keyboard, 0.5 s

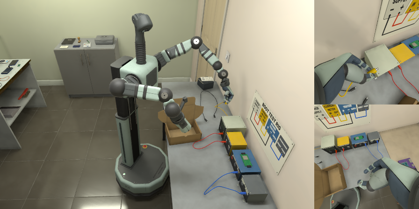R 133 765 839, -2 67 74, 65 57 -49, 13, tips 12 22 104, 12 59 105, 5 36 62, -8 34 56. L 486 924 1245, -38 69 -61, -88 -47 1, 3, tips 13 -28 105, 13 -49 106, 6 -37 57, -8 -35 50. Base. Camera 1150, 0 60 80, 100 1 0

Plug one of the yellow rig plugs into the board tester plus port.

R> x1 L> d10 r139 s4 k9 q5 j12 x3
